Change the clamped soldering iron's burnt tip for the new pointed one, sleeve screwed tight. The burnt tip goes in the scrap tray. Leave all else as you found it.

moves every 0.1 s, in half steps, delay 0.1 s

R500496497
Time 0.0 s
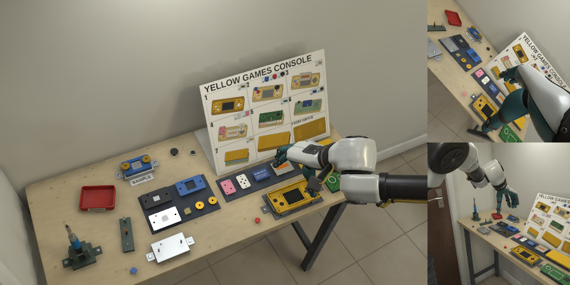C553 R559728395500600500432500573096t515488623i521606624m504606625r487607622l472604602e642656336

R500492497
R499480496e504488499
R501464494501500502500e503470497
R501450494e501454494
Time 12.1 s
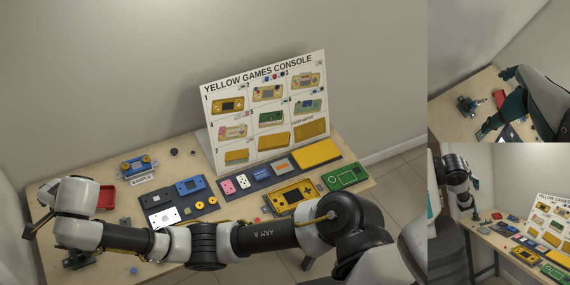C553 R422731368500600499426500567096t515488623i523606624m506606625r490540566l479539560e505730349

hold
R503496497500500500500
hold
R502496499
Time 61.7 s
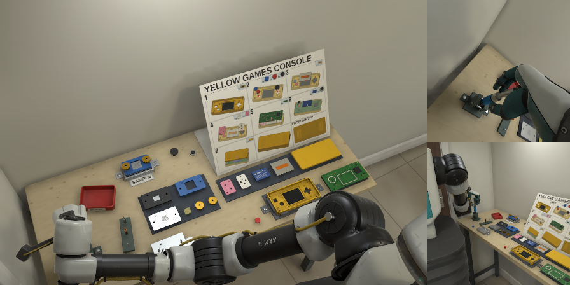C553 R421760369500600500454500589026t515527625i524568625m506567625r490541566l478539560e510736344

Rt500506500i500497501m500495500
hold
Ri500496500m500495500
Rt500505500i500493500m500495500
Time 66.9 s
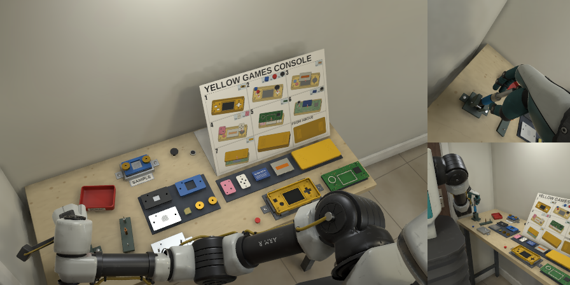C553 R421760369500600500453500588027t515526624i524567626m506568625r490540566l479539559e510736344

Rt500504500i500494500m500496500
hold
Rt499504500i500494499m500496500
Rt499504500i499494499m500496500
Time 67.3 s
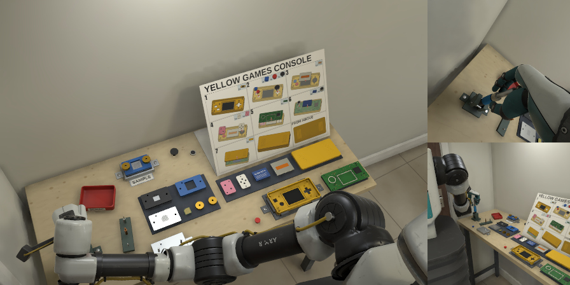C553 R421760369500600500453500588018t515530624i524562625m506564625r490540566l479539559e510736344

Rt500504500i500495500m500496500
Rt500504500i500500501m500496500
Rt500504500i500502500m500495500
Rt500503499i499497499m500499499
Rt501508497i499494498m500497498r500500498l500500498
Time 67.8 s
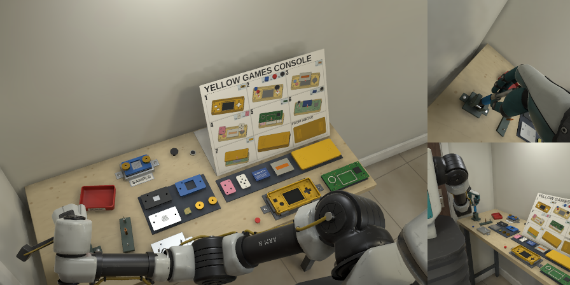C553 R421760369500600500453500588012t515533625i524560626m506561626r490540566l479539559e510736344

Rr500500497l501500497
R503496497500496500500t501509497i499494498m500495498r500500497
R504496499500462500500r500500497l501501497
R503496500500420500500r500500497
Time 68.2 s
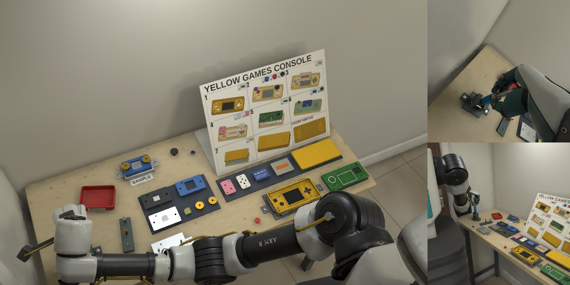C553 R421760369501600500445500584010t516534624i524558625m506560625r490540562l479540556e512737345

R503496500498394501500t500510497m499495498r500500497l500500498
R503496500498388501500t500512496i499494498m499494497r500500497l500500498
R503496500498386501500t499513496l500500498
R503496500500386500500t499514496i498494498r500501497l500501498
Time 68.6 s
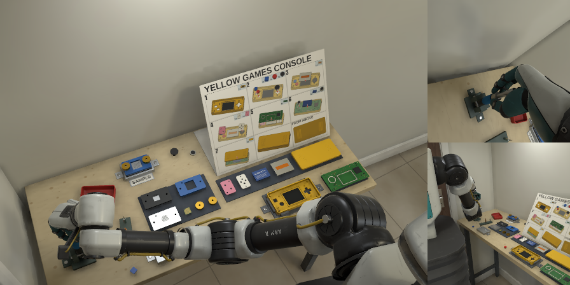C553 R422760369501600500403501524009t516535624i524557625m505559624r490540559l479540553e520740362

R501496502498388501500l500501498
R501496502498390501500
R501496502498394501500i499494498r499501499l500501499
R498496501498396501500
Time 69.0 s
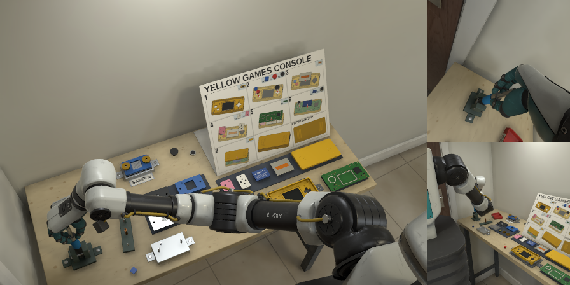C553 R422760369501600501414501450009t516535624i523557625m505559624r490541557l478541551e518732375

R498496501498406501500
R497496500498420501500t498513495r500502499
R499496498498428501500
R499496498498440501500
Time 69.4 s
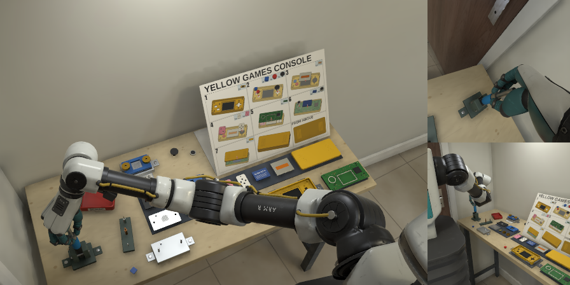C553 R422760370500600500456501410008t517535624i524558625m505559624r490543556l478542551e505720372

R500496497498464501500
Rt496513496i499493498m501496499
hold
hold
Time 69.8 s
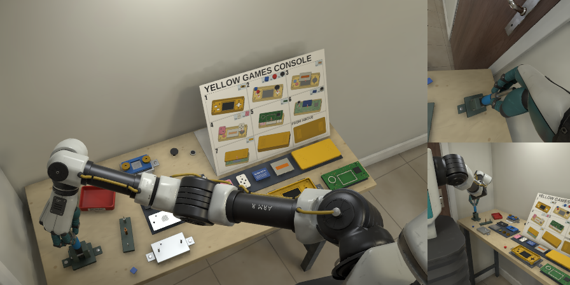C553 R422760370500600500471500404009t516535624i524558625m506559624r490543556l478542551e501714369

R503496497
hold
hold
hold
